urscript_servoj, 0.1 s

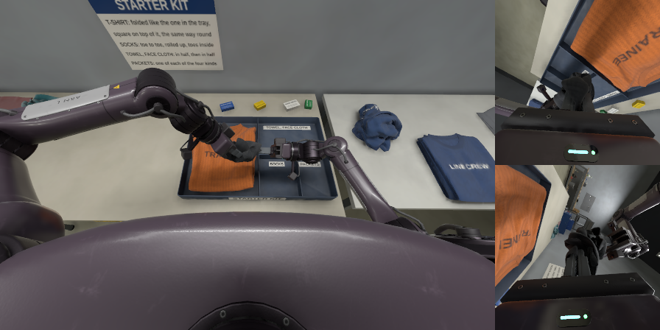R joints 10 31 -21 92 -65 32 73, 425 -17 221, 3 100 3, -49 -1 87, 3. L joints 80 49 -86 121 -61 0 102, 404 35 242, 5 -50 -87, 85 47 -22, 10. Torso joints 843. Base. Head 0 63. Camera 119 0 713, 45 0 -89, 0 -100 0
servoj([0.1689, 0.5419, -0.3712, 1.6079, -1.1409, 0.5511, 1.2821]) # right
rq_move(248) # right
servoj([1.4018, 0.8637, -1.5016, 2.1185, -1.0644, -0.0014, 1.7788]) # left
rq_move(232) # left
set_torso([0.843])
set_base([0.000, 0.000, 0.0000])
set_head([-0.0010, 1.0998])

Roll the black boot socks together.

servoj([0.1697, 0.5401, -0.3720, 1.6077, -1.1407, 0.5503, 1.2838]) # right
rq_move(225) # right
servoj([1.4009, 0.8625, -1.5022, 2.1177, -1.0624, -0.0035, 1.7786]) # left
rq_move(237) # left
set_base([0.000, 0.000, 0.0001])
set_head([0.0007, 1.0994])
